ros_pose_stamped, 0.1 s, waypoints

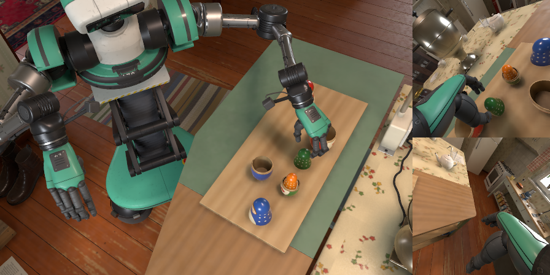R 577 -187 1036, 0 0 -100, 100 0 0, 96, tips 15 -12 123, 21 106 124, 4 106 125, -13 107 122, -28 104 102. L 580 413 881, 1 0 -100, -97 -26 -1, 51, tips 15 -14 124, 24 -79 126, 6 -80 125, -10 -40 66, -21 -39 59. Camera 1080 -20 1774, -58 16 -80, 35 93 -7
right_pose: {position: {x: 0.5771, y: -0.1869, z: 1.0361}, orientation: {x: -0.707, y: -0.707, z: 0.000, w: 0.000}}
right_gripper: {position: 0.0960}
right_thumb: {thumb_x: 0.0149, thumb_y: -0.0120, thumb_z: 0.1231}
right_index: {index_x: 0.0211, index_y: 0.1056, index_z: 0.1242}
right_middle: {middle_x: 0.0039, middle_y: 0.1063, middle_z: 0.1253}
right_ring: {ring_x: -0.0125, ring_y: 0.1067, ring_z: 0.1216}
right_little: {little_x: -0.0281, little_y: 0.1043, little_z: 0.1022}
left_pose: {position: {x: 0.5798, y: 0.4135, z: 0.8813}, orientation: {x: -0.792, y: 0.610, z: -0.004, w: 0.001}}
left_gripper: {position: 0.0506}
left_thumb: {thumb_x: 0.0152, thumb_y: -0.0139, thumb_z: 0.1244}
left_index: {index_x: 0.0241, index_y: -0.0790, index_z: 0.1259}
left_middle: {middle_x: 0.0061, middle_y: -0.0798, middle_z: 0.1254}
left_ring: {ring_x: -0.0097, ring_y: -0.0401, ring_z: 0.0657}
left_little: {little_x: -0.0210, little_y: -0.0394, little_z: 0.0594}

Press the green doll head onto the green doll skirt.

right_pose: {position: {x: 0.5772, y: -0.1867, z: 1.0361}, orientation: {x: -0.707, y: -0.707, z: 0.000, w: 0.000}}
left_pose: {position: {x: 0.5792, y: 0.4143, z: 0.8778}, orientation: {x: -0.793, y: 0.610, z: -0.003, w: 0.000}}
left_gripper: {position: 0.0504}
left_thumb: {thumb_x: 0.0153, thumb_y: -0.0139, thumb_z: 0.1244}
left_index: {index_x: 0.0241, index_y: -0.0792, index_z: 0.1259}
left_middle: {middle_x: 0.0061, middle_y: -0.0799, middle_z: 0.1254}
left_ring: {ring_x: -0.0098, ring_y: -0.0404, ring_z: 0.0648}
left_little: {little_x: -0.0207, little_y: -0.0394, little_z: 0.0596}
